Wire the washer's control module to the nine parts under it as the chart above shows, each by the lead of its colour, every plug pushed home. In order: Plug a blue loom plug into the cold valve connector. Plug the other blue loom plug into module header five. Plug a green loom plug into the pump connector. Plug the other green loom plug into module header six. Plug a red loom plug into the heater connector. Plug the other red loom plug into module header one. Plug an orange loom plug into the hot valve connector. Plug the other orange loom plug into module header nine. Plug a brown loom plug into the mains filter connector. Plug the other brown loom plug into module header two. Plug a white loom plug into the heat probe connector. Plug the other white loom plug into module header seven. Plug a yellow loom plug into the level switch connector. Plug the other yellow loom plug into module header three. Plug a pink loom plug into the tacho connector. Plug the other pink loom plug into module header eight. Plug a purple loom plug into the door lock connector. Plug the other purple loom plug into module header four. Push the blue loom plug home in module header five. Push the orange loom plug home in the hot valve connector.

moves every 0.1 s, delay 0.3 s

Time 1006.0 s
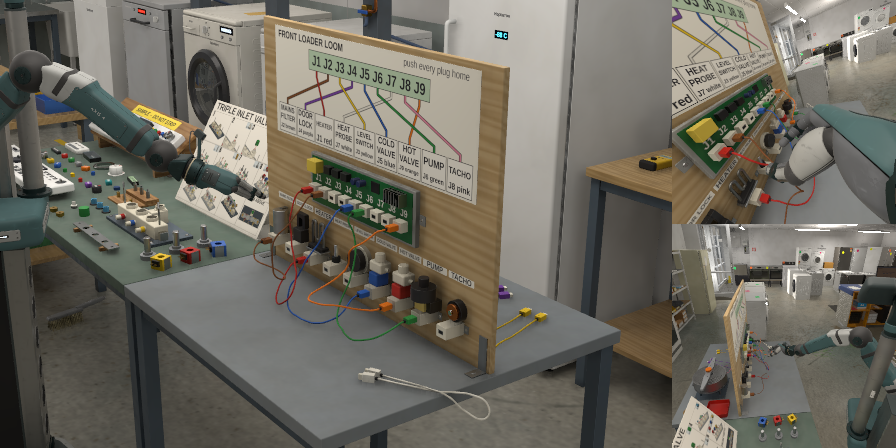C519 R451680822574551545552500414018t515524624i515570625m507543574e322609836

R459492510490485527500
R460493510491484526500
R460493511492483526500
R461494510494482525500
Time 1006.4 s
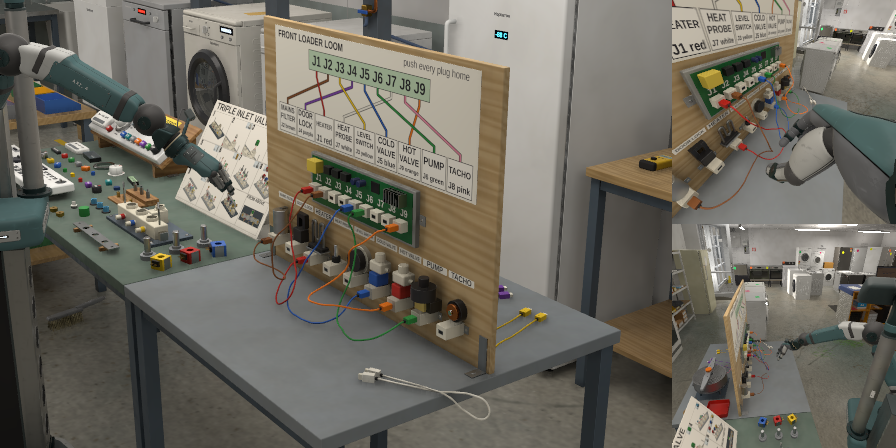C519 R429677827535584542565511425018t515524624i515570625m507543574e310600838

R465495508496483523500
R472496507497486518500
R482497505499491512500
R492499502500496506500
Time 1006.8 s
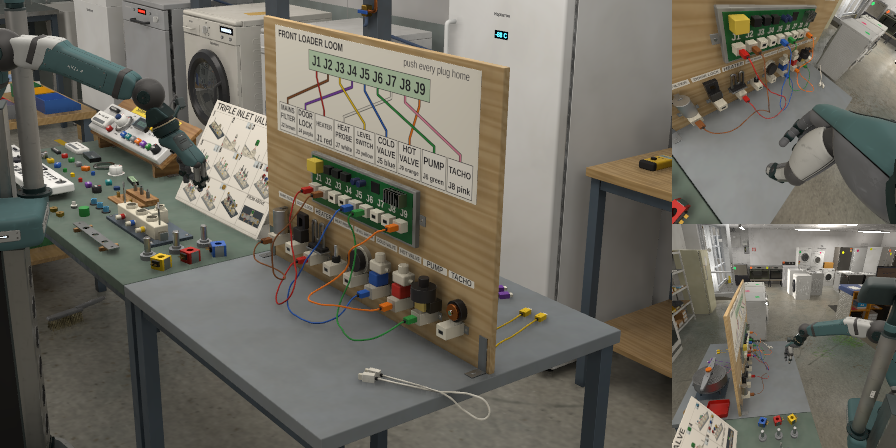C519 R413675831497592538574527439018t515524624i515570625m507543574e305597839

hold
R500500500
hold
hold
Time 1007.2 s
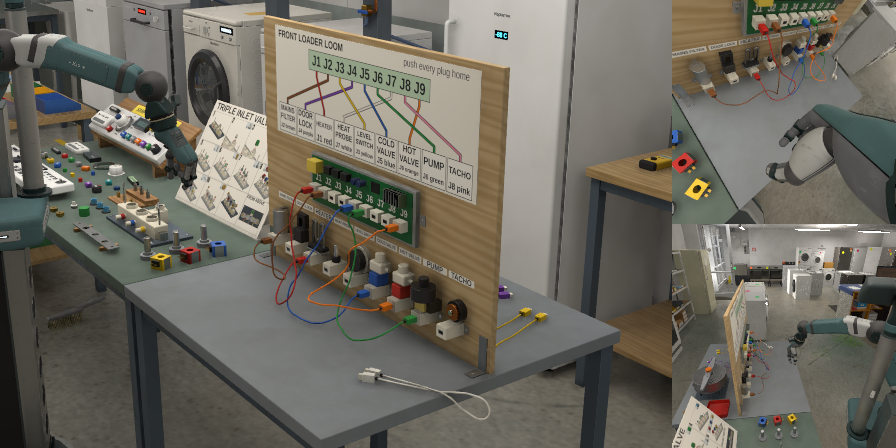C519 R403674833475591534576540448018t515524624i515570625m507543574e306598839

hold
R500500501
hold
R500500500
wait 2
R500500500
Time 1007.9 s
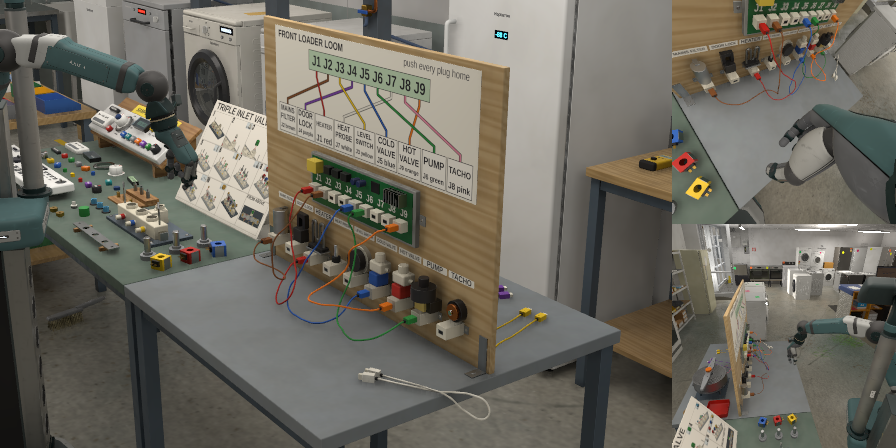C519 R404674833475591534576540448018t515524624i515570625m507543574e306598839

B502500501
B506500502
B511500504
B515500506
B519500507
B523500509
